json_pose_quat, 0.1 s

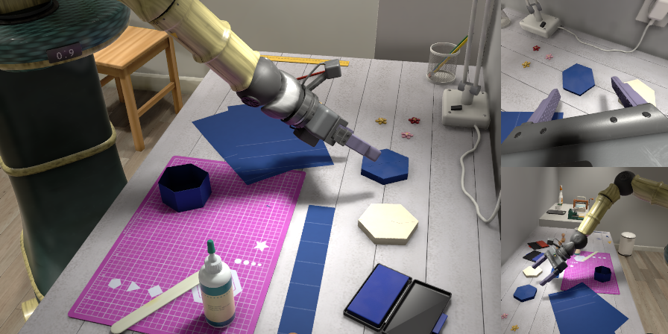R 546 437 753, 28 72 -63, 96 -20 20, 96. Camera 1182 -91 1311, -72 36 -59, 48 88 -6
{"arm": {"position": [0.546, 0.437, 0.753], "rotation": [0.193, -0.673, -0.604, -0.381], "gripper": 0.096}}

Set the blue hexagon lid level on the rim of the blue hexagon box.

{"arm": {"position": [0.548, 0.462, 0.738], "rotation": [0.243, -0.698, -0.576, -0.349]}}
